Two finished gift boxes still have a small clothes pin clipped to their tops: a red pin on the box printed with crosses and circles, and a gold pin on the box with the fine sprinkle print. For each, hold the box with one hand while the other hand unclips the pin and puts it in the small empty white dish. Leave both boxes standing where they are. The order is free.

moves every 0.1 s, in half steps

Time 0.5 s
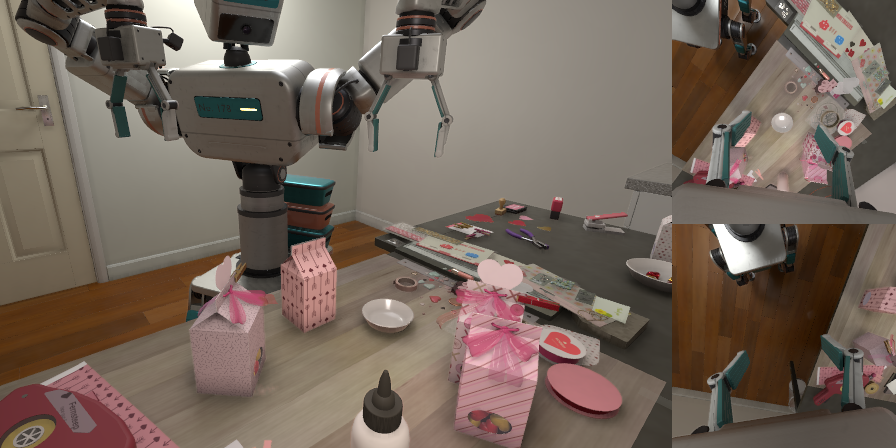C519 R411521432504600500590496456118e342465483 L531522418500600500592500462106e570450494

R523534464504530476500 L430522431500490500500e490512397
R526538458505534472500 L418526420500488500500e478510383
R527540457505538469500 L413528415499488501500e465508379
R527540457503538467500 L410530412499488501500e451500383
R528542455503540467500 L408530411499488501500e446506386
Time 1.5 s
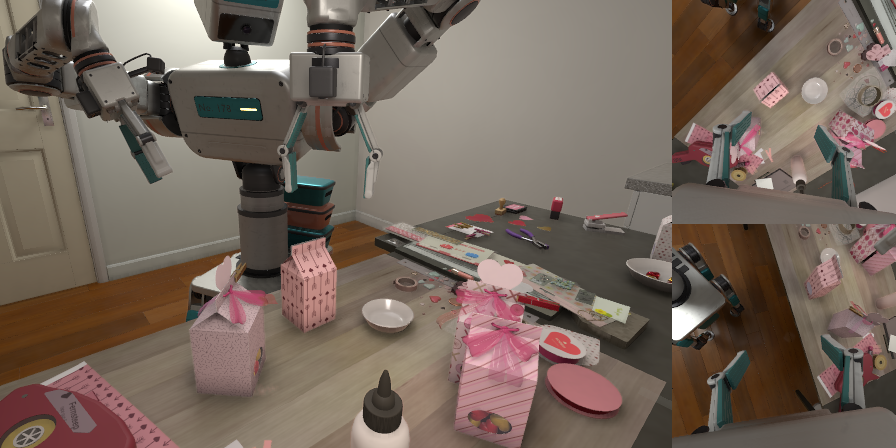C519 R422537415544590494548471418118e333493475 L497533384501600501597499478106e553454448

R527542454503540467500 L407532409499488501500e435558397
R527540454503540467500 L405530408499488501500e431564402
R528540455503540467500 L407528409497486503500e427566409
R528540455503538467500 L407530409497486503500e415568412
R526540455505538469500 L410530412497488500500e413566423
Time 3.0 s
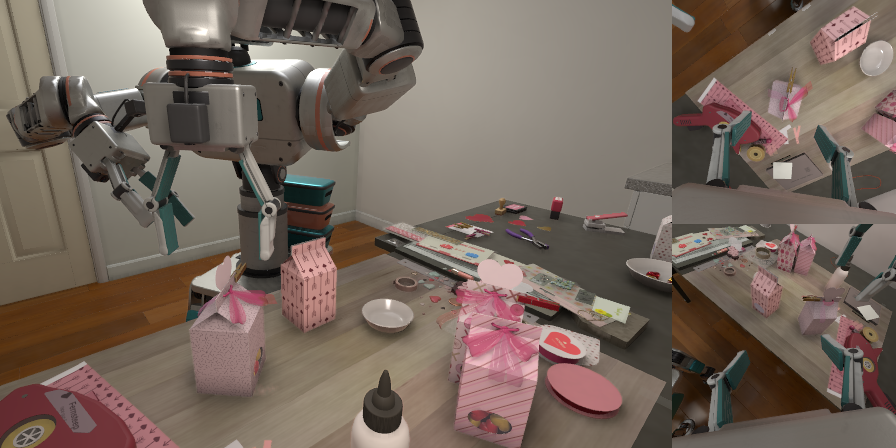C519 R432551399567568471493467406118e329522476 L466543353500600500600500492106e521478417

R503502497501502499500 L500508500
R504506493501506496500 L500522500
R509516484502514489500 L500546500
R515524473502522483500 L500570500
R519530465502528477500 L500590500
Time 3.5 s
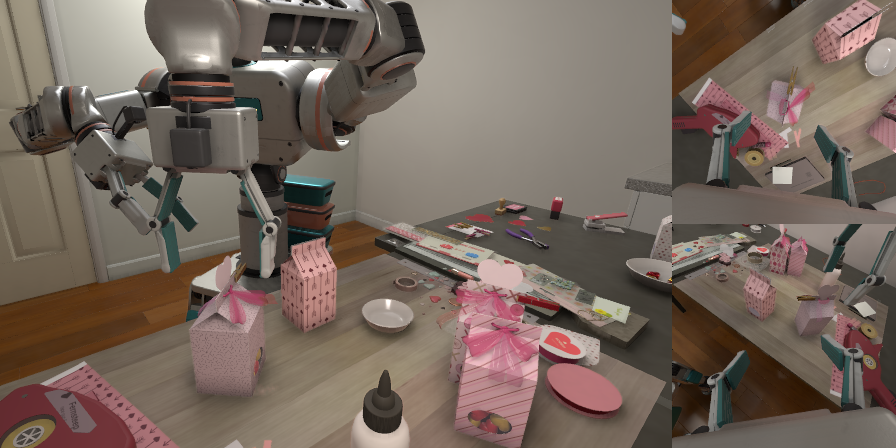C519 R433554396569565467483469406118e329526476 L466550353500600501600500493106e521480416

R521532460503534473500 L500600500
R524536457503536470500 L500604500e510550487
R524538457503538470500 L500602500
R524538457503538470500 L500590500
R524538457502538469500 L500570500
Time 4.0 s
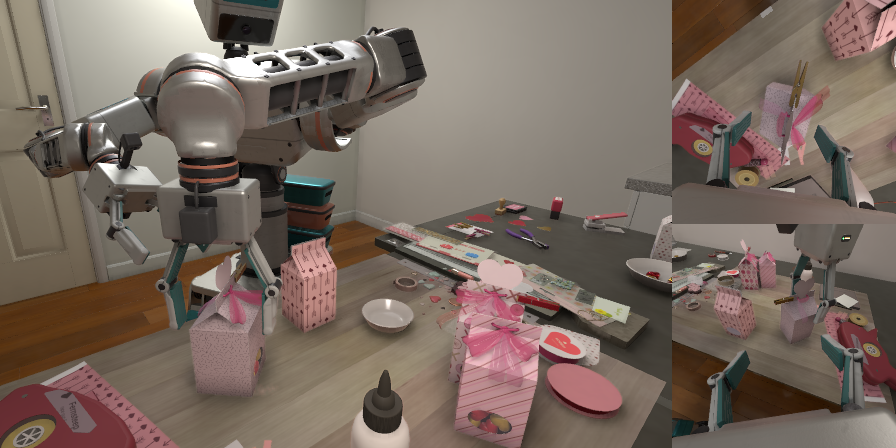C519 R438561388570552451455478413118e333539478 L466570353500600501600500492106e522489413

R523536458502536469500 L500546500
R521534460503534470500 L501526501499500501464
R519530465502530474500 L500514500
R516524474502524480500
R508516483501518487500
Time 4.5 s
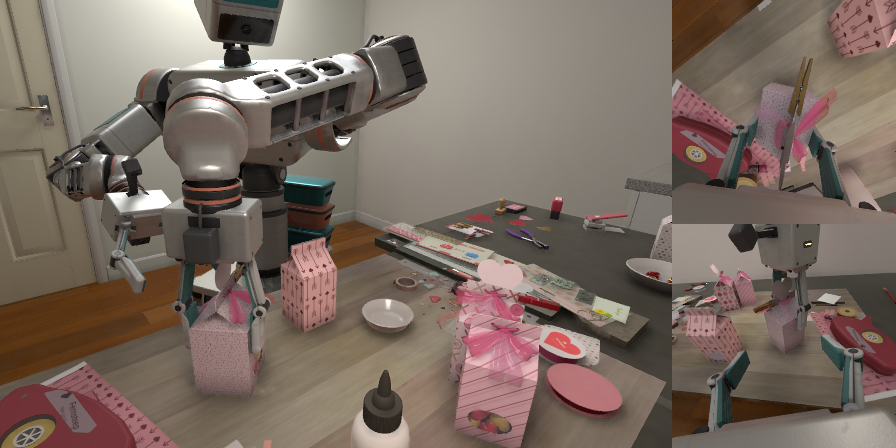C519 R442567381567541438436490424118e340553481 L466575353500600500600500492072e523492413

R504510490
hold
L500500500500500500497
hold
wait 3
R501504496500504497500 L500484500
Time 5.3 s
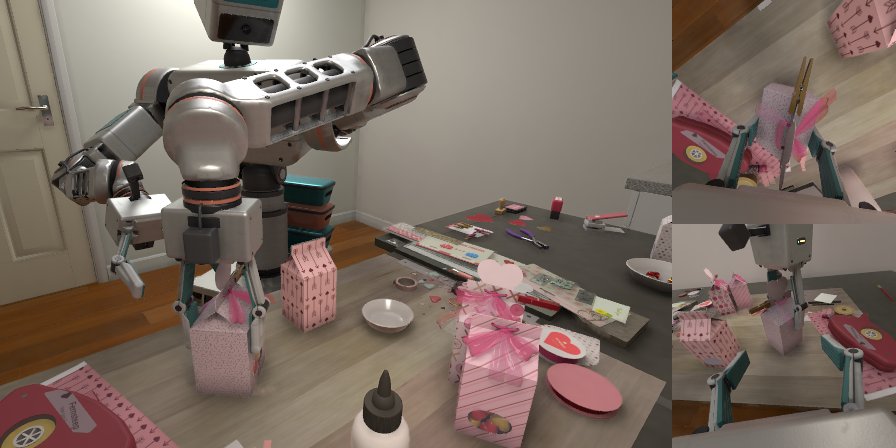C519 R443568380565540436433491426118e342556482 L466575353500600500600500492072e523492413

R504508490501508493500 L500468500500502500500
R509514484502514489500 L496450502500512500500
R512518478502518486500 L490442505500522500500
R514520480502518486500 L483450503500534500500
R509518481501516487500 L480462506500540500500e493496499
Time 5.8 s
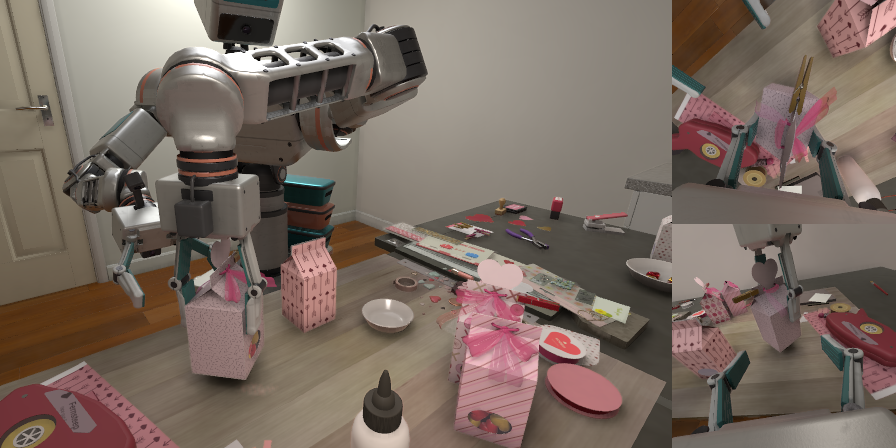C519 R444571377562536431427497432118e348561484 L465566354500600500598500483073e523488414

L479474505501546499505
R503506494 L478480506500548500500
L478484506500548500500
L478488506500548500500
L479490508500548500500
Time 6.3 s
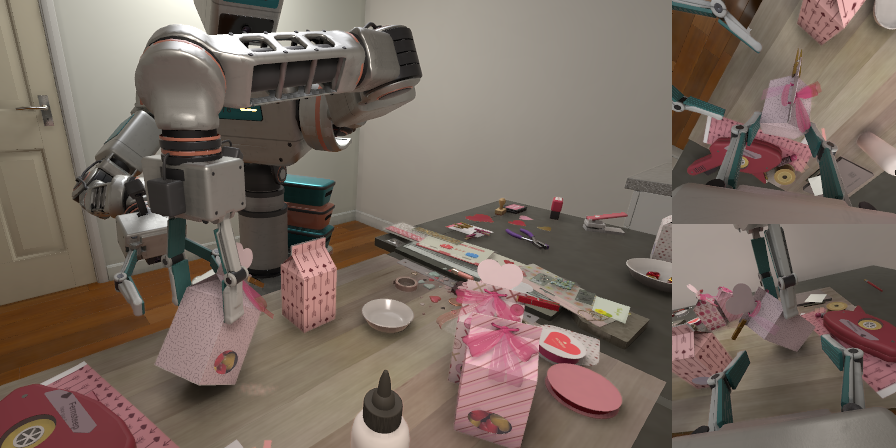C519 R445572375561534428424500435118e351564485 L460562355500600500588500452074e521488413

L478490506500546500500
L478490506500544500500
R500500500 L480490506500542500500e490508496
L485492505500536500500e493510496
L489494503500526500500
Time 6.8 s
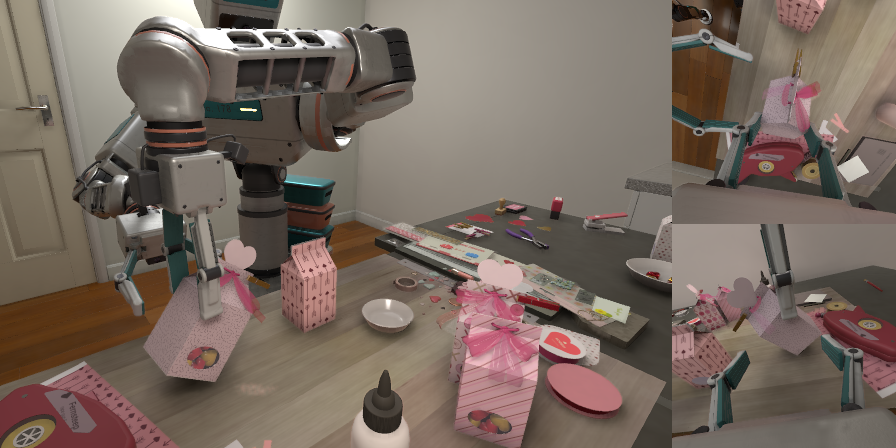C519 R445572375561534428424500435118e351564485 L456560356500600500569500428071e518489412

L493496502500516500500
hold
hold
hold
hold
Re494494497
